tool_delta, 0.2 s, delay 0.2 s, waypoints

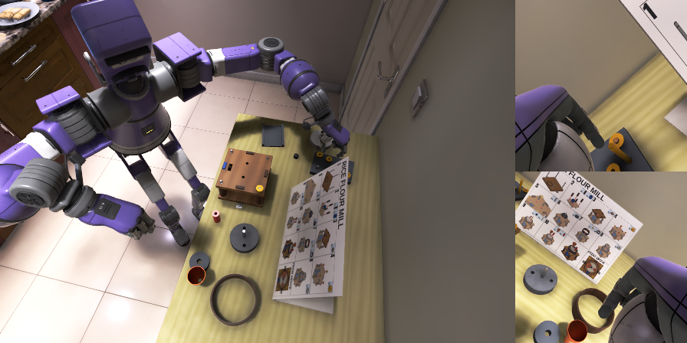R -276 623 252, 0 100 0, 98 0 -18, 28, tips 15 17 124, 15 76 125, 6 44 74, -10 40 66. L 278 792 611, 0 100 1, -92 -1 38, 25, tips 15 -19 124, 15 -74 125, 6 -43 74, -10 -41 66. Base. Camera 1786, 1 83 55, 100 -1 0

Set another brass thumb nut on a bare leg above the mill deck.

R499500500t500500500m500500500r500500500 L467473539501500470501t500500500i500500499m499500500r500500500 B500500500
